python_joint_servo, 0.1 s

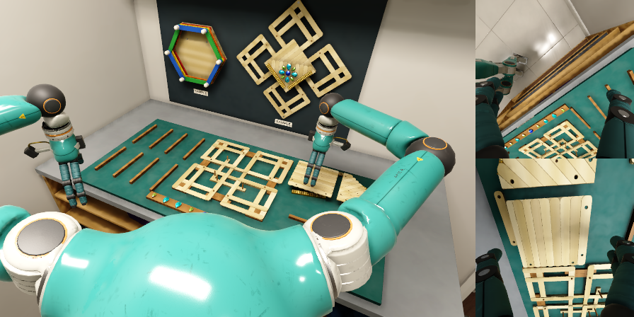R joints 101 82 -72 90 98 -87 -121, 548 -359 893, 1 2 -100, -88 47 0, 126, tips 0 -89 137, 12 88 138, -12 88 138. L joints 122 105 -81 124 -70 92 66, 392 338 983, 1 0 -100, 94 33 1, 126, tips 0 88 138, 12 -86 139, -12 -87 139. Torso joints 394. Base. Camera -207 -51 1507, 80 -4 -60, -4 -100 2
right.servo_j([1.761, 1.435, -1.257, 1.567, 1.715, -1.515, -2.107])
right.gripper.move(0.126)
right.move_thumb(0.000, -0.089, 0.137)
right.move_index(0.012, 0.088, 0.138)
right.move_middle(-0.012, 0.088, 0.138)
left.servo_j([2.131, 1.831, -1.417, 2.168, -1.220, 1.606, 1.151])
left.gripper.move(0.126)
left.move_thumb(0.000, 0.088, 0.138)
left.move_index(0.012, -0.086, 0.139)
left.move_middle(-0.012, -0.087, 0.139)
torso.move(0.394)
base.move(0.000, 0.000, 0.000)

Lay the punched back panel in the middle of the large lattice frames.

right.servo_j([1.744, 1.432, -1.259, 1.572, 1.703, -1.494, -2.101])
right.move_index(0.012, 0.087, 0.138)
right.move_middle(-0.012, 0.087, 0.138)
